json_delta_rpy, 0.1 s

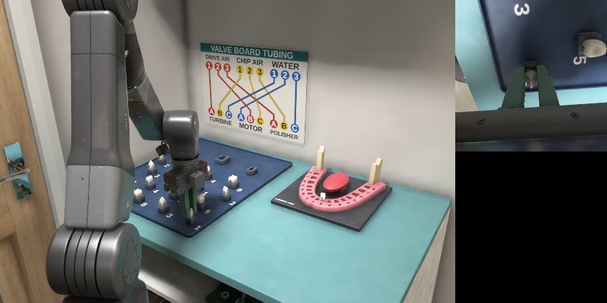R 414 121 42, 0 0 -100, 100 -3 0, 14. Base. Camera -256 -512 595, 73 55 -40, 59 -81 -4

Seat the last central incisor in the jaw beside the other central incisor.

{"arm": {"position": {"x": 0.6, "y": -0.7, "z": 7.8}, "grip": 0.00}}
